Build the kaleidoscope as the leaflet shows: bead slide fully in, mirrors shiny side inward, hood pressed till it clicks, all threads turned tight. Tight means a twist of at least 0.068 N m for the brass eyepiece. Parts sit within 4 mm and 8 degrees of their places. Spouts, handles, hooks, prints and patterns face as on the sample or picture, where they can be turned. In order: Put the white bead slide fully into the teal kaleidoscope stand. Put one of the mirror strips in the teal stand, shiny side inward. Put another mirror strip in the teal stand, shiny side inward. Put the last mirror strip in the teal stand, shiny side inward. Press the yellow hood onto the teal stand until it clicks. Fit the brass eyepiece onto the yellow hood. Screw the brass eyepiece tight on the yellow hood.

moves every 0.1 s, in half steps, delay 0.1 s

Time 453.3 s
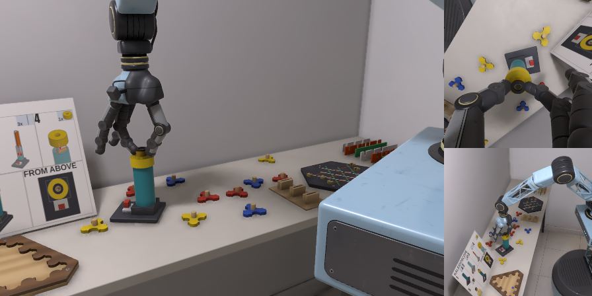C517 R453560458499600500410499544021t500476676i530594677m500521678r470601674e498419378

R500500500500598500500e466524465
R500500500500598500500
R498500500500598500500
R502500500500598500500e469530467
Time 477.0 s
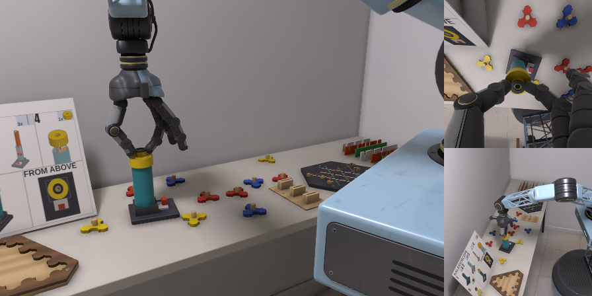C517 R453560457499600500589501546022t500476675i530595676m500521677r470594676e481434360

R500500500500556500500e480524484
R500498500500556500500
R500500500500556500500
R500500502500548500500
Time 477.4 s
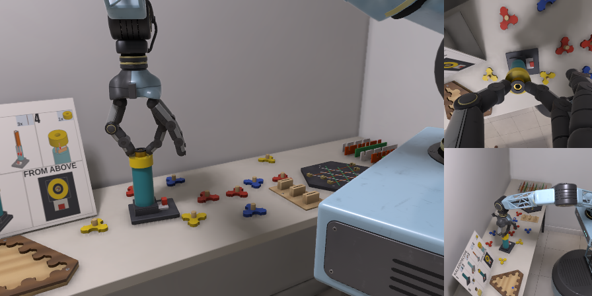C517 R453560457499600501600501501022t500476675i530595676m500521677r470594676e476439355

R500500502498528500500
hold
R500498500500500500500
R500500500500500500500
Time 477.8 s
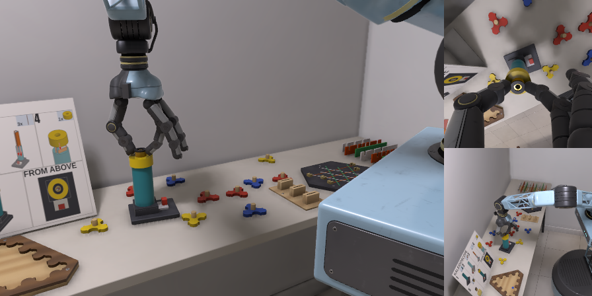C517 R453560457499600500599501488022t500476675i530595676m500521677r470594676e476441355

hold
hold
hold
hold
R500498502500532500500
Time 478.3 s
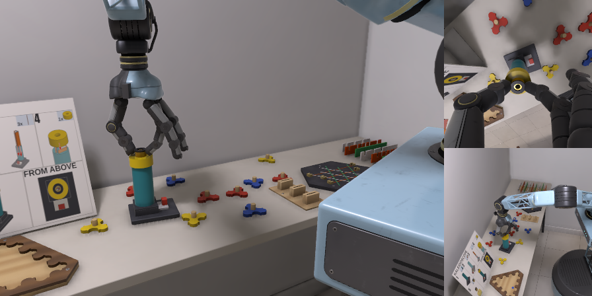C517 R453560457499600500599501488022t500476675i530595676m500521677r470594676e476441355

R500498502500558500500
R498498502500544500500
R500498500500516500500t500508497m500487496
Rt500507498i500499500m500488497
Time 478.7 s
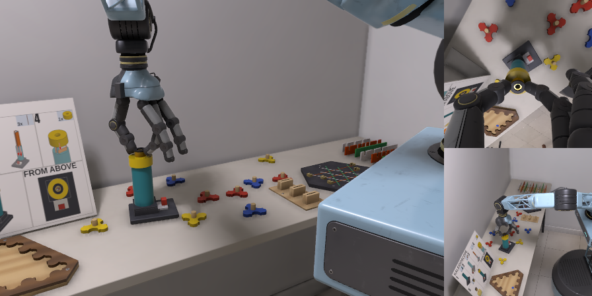C517 R453560458499600500592501462023t500475676i530595676m500521678r470594676e474443354

Rt500508497m500487495
Rt500509497m500485495
Rm500484494
Rt500510497
hold
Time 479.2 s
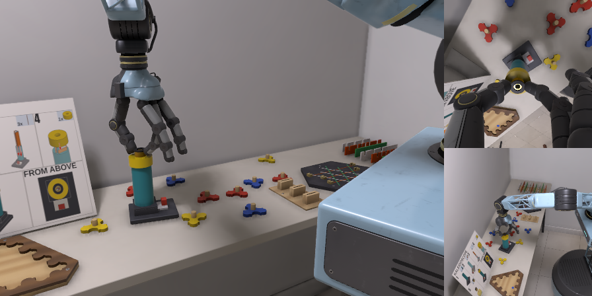C517 R453560458499600500592501462023t500475676i530594676m500521678r470594676e474443354

R502498500
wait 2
Rt500505498m500492497
Rt500501500m500500501
Rt500499500m500501500
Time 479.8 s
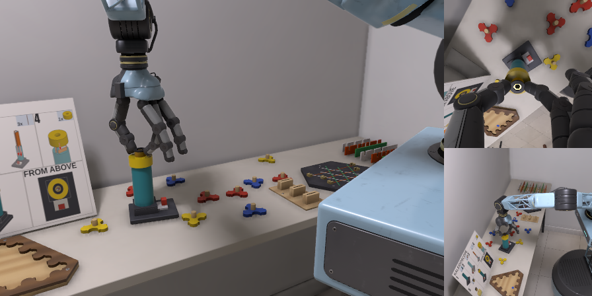C517 R453560457499600500592501462025t500474676i530594676m500522678r470594676e474443354

hold
Rt500499499m500501499
Ri500502499m500502500r500502499
Rt500497500m500504500
Rt500497500
Rm500502500
Rt500499500i500514493m500501500r500514493
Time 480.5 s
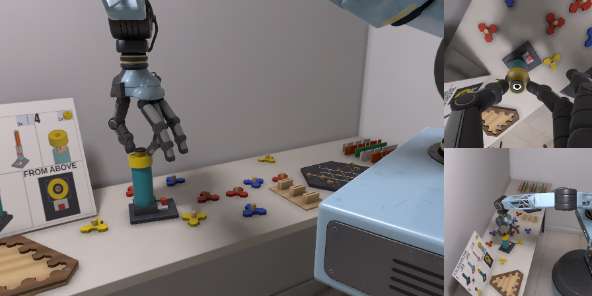C517 R453560458499600500592501462033t500470676i530595676m500526678r470596675e474443354

Ri500520489m500501500r500520489
Ri500519488
Ri500515489r500515489
Ri500510492r500511492
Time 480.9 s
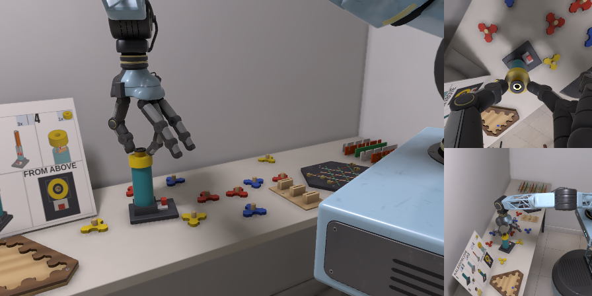C517 R453560457499600500592501462034t500470676i530617663m500527678r470616664e474443354

Ri500507494r500508494
R500498502t500497500m500503500
R500492502r500501499
R500480500m500503500e501496492
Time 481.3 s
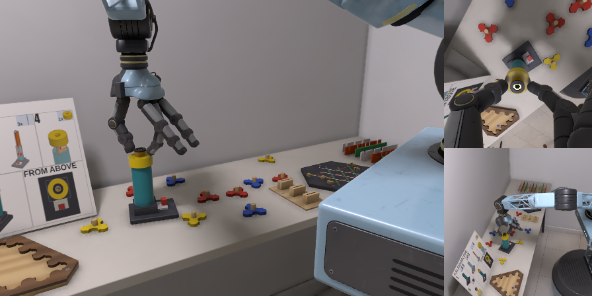C517 R453559458499600500592501462037t500469676i530624657m500528678r470624657e474443354

R502462498t500495500m500506500
R507442493505500506500t500495500m500506500r500502498
R518426484511500513500r500503497
R528416477516500518500e558422440
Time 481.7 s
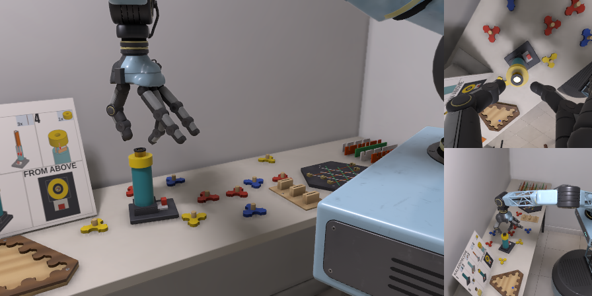C517 R454550457496600502592504462047t500464676i530624657m500534678r470622659e477439351

R528416475516500516500e562426439
R524428479511502513500e555440450
R517446486507500507500
R509468491504500504500
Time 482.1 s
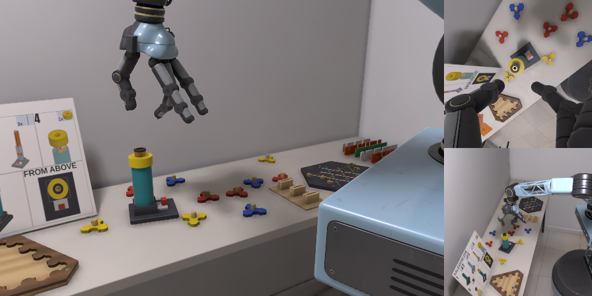C517 R459533452485598512591519462050t500463676i530624657m500536678r470622659e489423339

R504488498
hold
hold
hold
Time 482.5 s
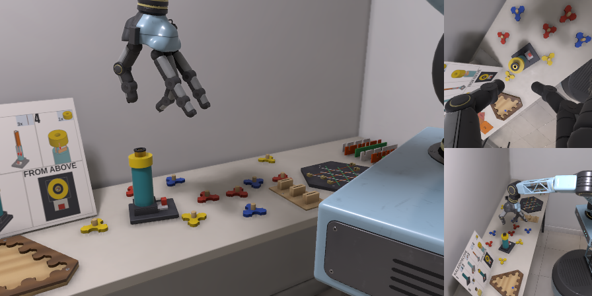C517 R460531452484598514590520463050t500463676i530624657m500536678r470622659e492420337

hold
R500500500
hold
hold
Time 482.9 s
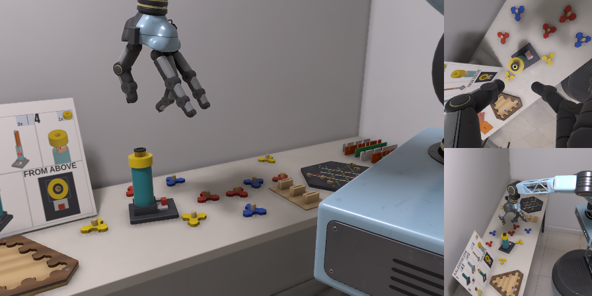C517 R460531452484598514591520463050t500463676i530624657m500536678r470622659e492420337

hold
hold
hold
hold
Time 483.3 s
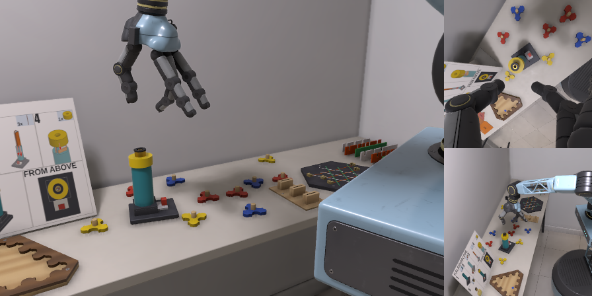C517 R460531452484598514591520463050t500463676i530624657m500536678r470622659e492420337

done
